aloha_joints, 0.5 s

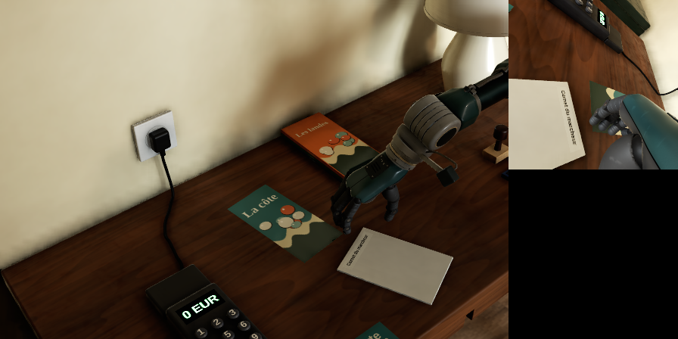R joints 87 68 -92 110 69 -53 22, 553 -241 932, 4 -9 -99, 91 41 0, 69, tips 15 5 124, 21 88 126, 4 89 125, -12 89 122, -27 92 108. Torso joints 659. Camera 579 653 1758, 15 -77 -62, -99 -15 -6
[1.522, 1.192, -1.602, 1.919, 1.199, -0.930, 0.386, 0.72, 0.015, 0.005, 0.124, 0.021, 0.088, 0.126, 0.004, 0.089, 0.125, -0.012, 0.089, 0.122, -0.027, 0.092, 0.108, 0.659]

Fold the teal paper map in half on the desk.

[1.523, 1.007, -1.570, 1.588, 1.618, -0.889, -0.238, 0.72, 0.015, 0.005, 0.124, 0.021, 0.089, 0.126, 0.004, 0.089, 0.125, -0.012, 0.090, 0.122, -0.027, 0.091, 0.108, 0.658]
